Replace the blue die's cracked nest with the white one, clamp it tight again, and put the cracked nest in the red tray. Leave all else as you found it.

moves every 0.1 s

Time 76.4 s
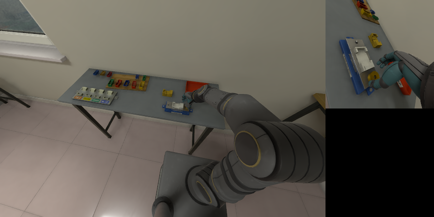C554 R536630355500600500471500596050t512506604i520568605m505569605e544544263

R487499511
R493500516t501506500
R497499517t500508500
R500496514t498509500
R502492507t496507500i500497500m500497500
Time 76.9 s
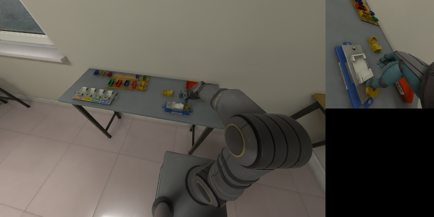C554 R532629361500600500471500596050t517506604i520568605m505569605e541545268

R507492494t495507500i500496500m500496500
R513495482i500498500m500498500
R517500475t500510499i500495500m500495499
R517505476t501518497i499491499m500492498
R512509484t500501500i500499500m500499500
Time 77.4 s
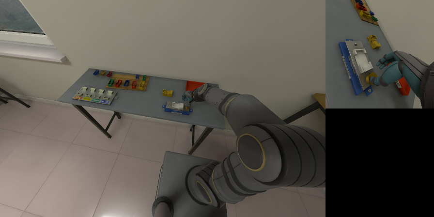C554 R537628354500600500471499596029t513520604i520562605m505562604e545544261

R506511493t499494501i500503500
R502509499t499489502m500504501
Rt498494502i500497500m500498500
Rt498497502m500495500
Ri500495500
